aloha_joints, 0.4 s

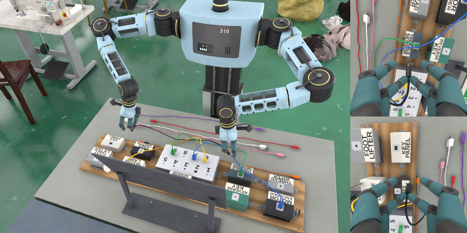R joints 85 77 -115 122 -117 69 52, 371 -336 160, 7 -13 -99, -100 -2 -7, 43, tips 18 -29 130, 19 30 131, -19 5 128, -19 -12 131. L joints 80 39 -103 113 -109 83 88, 397 136 183, 3 14 -99, 98 17 5, 44, tips 19 30 131, 19 -30 131, -19 -9 129, -19 9 130. Torso joints 863. Base. Camera 1119 225 1085, -65 -29 -70, -33 94 -7
[1.392, 0.678, -1.795, 1.975, -1.901, 1.446, 1.532, 0.40, 0.019, 0.030, 0.131, 0.019, -0.030, 0.131, -0.019, -0.009, 0.129, -0.019, 0.009, 0.130, 1.488, 1.343, -2.012, 2.136, -2.036, 1.208, 0.912, 0.39, 0.018, -0.029, 0.130, 0.019, 0.030, 0.131, -0.019, 0.005, 0.128, -0.019, -0.012, 0.131, 0.863, 0.000, 0.000, 0.000]

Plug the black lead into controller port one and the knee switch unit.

[1.331, 0.732, -1.665, 1.858, -1.821, 1.177, 1.385, 0.39, 0.019, 0.030, 0.131, 0.019, -0.030, 0.132, -0.020, 0.002, 0.124, -0.021, -0.002, 0.125, 1.482, 1.349, -1.928, 1.988, -1.679, 0.988, 0.624, 0.39, 0.019, -0.030, 0.131, 0.019, 0.030, 0.131, -0.019, -0.009, 0.119, -0.019, 0.002, 0.124, 0.863, 0.000, 0.000, 0.000]
